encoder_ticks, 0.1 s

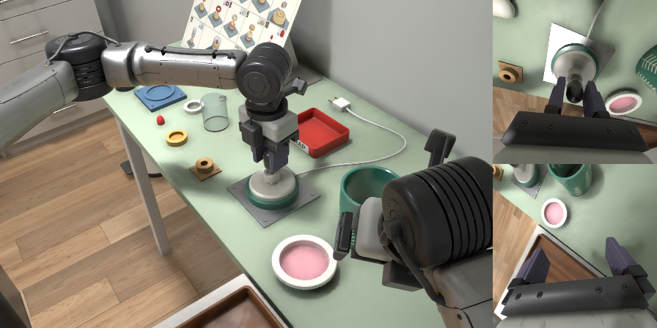R joints 58 30 -41 121 -107 101 30, 470 -93 205, 23 42 -88, 70 -70 -16, 94. L joints 78 45 -81 100 82 -92 -118, 538 237 90, 0 0 -100, 15 -99 0, 32. Torso joints 333. Base. Camera 184 -305 635, 37 66 -65, 83 -55 -9
2710,2394,1579,3429,827,3197,2385,94,2934,2565,1130,3183,2977,1000,709,32,333,0,0,2048

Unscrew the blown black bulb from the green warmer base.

2710,2394,1579,3429,827,3197,2386,94,2937,2566,1125,3183,2978,1004,459,21,333,0,0,2048
